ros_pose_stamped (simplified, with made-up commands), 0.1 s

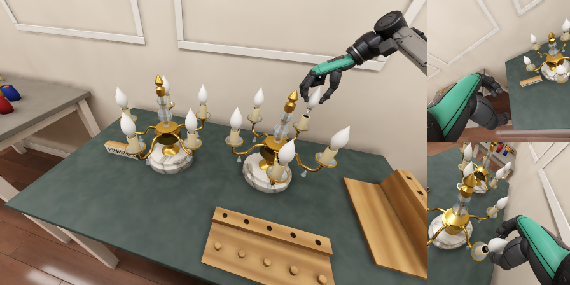R 577 -479 275, -4 0 -100, 63 78 -2, 28, tips 15 25 124, 24 67 126, 7 68 125, -10 43 56, -22 42 51. L 536 326 462, 0 0 -100, -98 21 0, 43, tips 15 -18 124, 24 -76 125, 6 -76 125, -10 -40 66, -21 -39 59. Base. Head -14 32. Camera 155 -22 517, 73 -21 -65, -24 -97 4
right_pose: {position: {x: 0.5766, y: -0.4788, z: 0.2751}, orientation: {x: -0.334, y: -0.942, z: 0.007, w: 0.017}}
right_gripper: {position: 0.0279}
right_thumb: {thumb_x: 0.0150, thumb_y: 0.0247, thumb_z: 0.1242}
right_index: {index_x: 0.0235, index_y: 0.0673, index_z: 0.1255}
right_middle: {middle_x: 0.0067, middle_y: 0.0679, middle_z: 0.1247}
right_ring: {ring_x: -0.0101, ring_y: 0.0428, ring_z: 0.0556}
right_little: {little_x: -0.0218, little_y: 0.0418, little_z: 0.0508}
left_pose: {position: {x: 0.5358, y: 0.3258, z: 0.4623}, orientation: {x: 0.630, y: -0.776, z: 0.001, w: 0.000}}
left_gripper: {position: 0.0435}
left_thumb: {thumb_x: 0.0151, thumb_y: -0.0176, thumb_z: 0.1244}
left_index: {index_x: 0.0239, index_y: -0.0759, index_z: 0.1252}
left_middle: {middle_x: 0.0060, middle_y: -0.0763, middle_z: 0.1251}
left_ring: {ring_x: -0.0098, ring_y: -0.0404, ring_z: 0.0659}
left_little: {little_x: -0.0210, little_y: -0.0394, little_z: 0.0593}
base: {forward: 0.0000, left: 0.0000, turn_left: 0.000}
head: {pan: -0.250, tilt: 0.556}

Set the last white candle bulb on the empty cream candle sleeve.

right_pose: {position: {x: 0.5762, y: -0.4793, z: 0.2676}, orientation: {x: -0.335, y: -0.942, z: 0.008, w: 0.017}}
right_gripper: {position: 0.0130}
right_thumb: {thumb_x: 0.0162, thumb_y: 0.0386, thumb_z: 0.1211}
right_index: {index_x: 0.0231, index_y: 0.0595, index_z: 0.1237}
right_middle: {middle_x: 0.0067, middle_y: 0.0637, middle_z: 0.1234}
right_ring: {ring_x: -0.0103, ring_y: 0.0431, ring_z: 0.0553}
right_little: {little_x: -0.0214, little_y: 0.0416, little_z: 0.0513}
left_pose: {position: {x: 0.5361, y: 0.3260, z: 0.4621}, orientation: {x: 0.630, y: -0.776, z: 0.001, w: 0.001}}
left_gripper: {position: 0.0432}
left_thumb: {thumb_x: 0.0151, thumb_y: -0.0178, thumb_z: 0.1244}
left_index: {index_x: 0.0238, index_y: -0.0755, index_z: 0.1251}
left_middle: {middle_x: 0.0056, middle_y: -0.0764, middle_z: 0.1251}
left_ring: {ring_x: -0.0099, ring_y: -0.0404, ring_z: 0.0657}
left_little: {little_x: -0.0216, little_y: -0.0393, little_z: 0.0594}
base: {forward: -0.0001, left: -0.0002, turn_left: 0.000}
